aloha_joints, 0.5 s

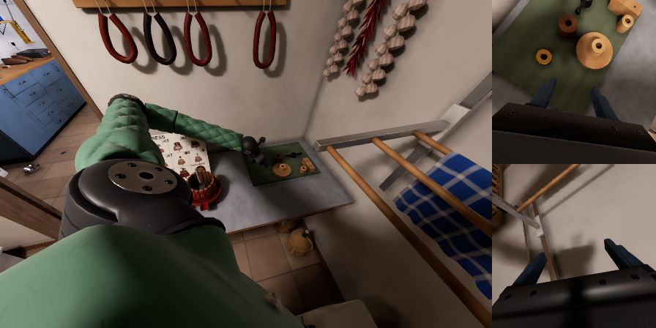R joints 58 143 -24 131 -66 68 -121, 335 -595 1638, 59 -32 -74, 67 71 23, 110. L joints 52 78 -84 114 -134 41 44, 660 484 923, 50 -9 -86, -17 -99 0, 66. Torso joints 859. Base. Head 46 46. Camera 110 59 1619, 48 50 -72, 72 -70 0
[0.912, 1.366, -1.461, 1.997, -2.336, 0.720, 0.775, 0.60, 1.015, 2.500, -0.422, 2.287, -1.158, 1.194, -2.108, 1.00, 0.859, 0.000, 0.000, 0.000, 0.798, 0.800]

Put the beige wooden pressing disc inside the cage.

[1.018, 1.274, -1.547, 1.851, -1.996, 0.540, 0.181, 0.60, 1.016, 2.500, -0.421, 2.287, -1.156, 1.195, -2.109, 1.00, 0.858, 0.000, 0.000, 0.000, 0.797, 0.800]
